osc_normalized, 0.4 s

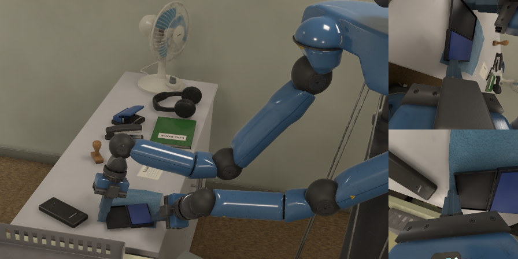R 558 -542 21, 32 1 -95, -83 48 -28, 0. L 441 -429 22, 4 -75 -66, -41 -61 67, 0. Camera 1377 563 1068, -64 -60 -48, -71 70 7

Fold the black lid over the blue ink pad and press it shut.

[-0.043, 0.025, 0.156, 0.000, 0.000, 0.000, 1.00, 0.000, 0.000, 0.000, 0.000, 0.000, 0.000, 0.99]
